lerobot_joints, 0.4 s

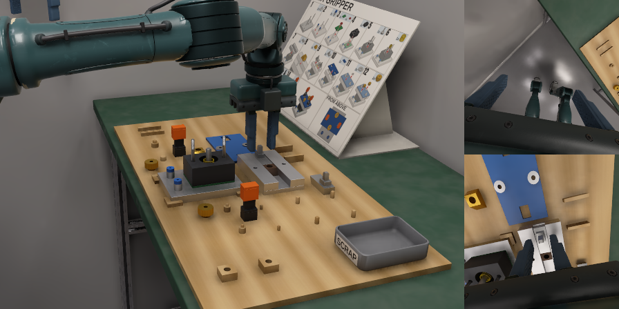R joints 97 42 -110 66 -79 78 -34, 572 -336 60, 0 0 -100, 81 -58 0, 28. L joints 116 35 -98 87 -69 98 -128, 489 169 255, 0 0 -100, 0 -100 0, 110. Torso joints 327. Base. Camera -305 -877 484, 75 52 -40, 57 -82 1
{"right_j1.pos": 96.9, "right_j2.pos": 42.5, "right_j3.pos": -109.8, "right_j4.pos": 65.5, "right_j5.pos": -78.7, "right_j6.pos": 78.4, "right_j7.pos": -33.6, "right_grip.pos": 26, "left_j1.pos": 115.7, "left_j2.pos": 34.8, "left_j3.pos": -98.2, "left_j4.pos": 86.5, "left_j5.pos": -69.4, "left_j6.pos": 97.9, "left_j7.pos": -128.3, "left_grip.pos": 100, "t1.pos": 326.8, "forward.pos": 0.0, "left.pos": 0.0, "turn_left.pos": 0.0}

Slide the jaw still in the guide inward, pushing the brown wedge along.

{"right_j1.pos": 96.3, "right_j2.pos": 42.0, "right_j3.pos": -111.8, "right_j4.pos": 65.1, "right_j5.pos": -77.9, "right_j6.pos": 76.1, "right_j7.pos": -33.8, "right_grip.pos": 26, "left_j1.pos": 115.6, "left_j2.pos": 34.9, "left_j3.pos": -98.3, "left_j4.pos": 86.6, "left_j5.pos": -69.5, "left_j6.pos": 97.8, "left_j7.pos": -128.2, "left_grip.pos": 100, "t1.pos": 328.2, "forward.pos": -0.1, "left.pos": 0.0, "turn_left.pos": 0.0}
